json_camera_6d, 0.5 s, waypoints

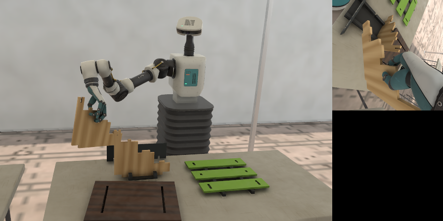R -348 28 1453, -43 89 -15, 90 44 3, 14, tips 22 51 119, 21 74 126, 4 85 125, -11 46 110, -27 84 111. Base. Camera 746, 5 -96 -28
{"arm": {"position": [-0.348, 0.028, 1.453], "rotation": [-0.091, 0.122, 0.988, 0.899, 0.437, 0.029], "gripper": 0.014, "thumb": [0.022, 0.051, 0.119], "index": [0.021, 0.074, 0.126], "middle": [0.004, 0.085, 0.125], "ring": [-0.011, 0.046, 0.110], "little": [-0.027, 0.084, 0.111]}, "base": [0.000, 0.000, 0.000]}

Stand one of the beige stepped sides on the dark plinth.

{"arm": {"position": [-0.355, 0.028, 1.450], "rotation": [-0.133, 0.132, 0.982, 0.903, 0.424, 0.065], "gripper": 0.000, "thumb": [0.013, 0.067, 0.108], "index": [0.022, 0.058, 0.122], "middle": [0.004, 0.085, 0.125], "ring": [-0.010, 0.038, 0.104], "little": [-0.027, 0.084, 0.111]}, "base": [0.000, 0.000, 0.000]}
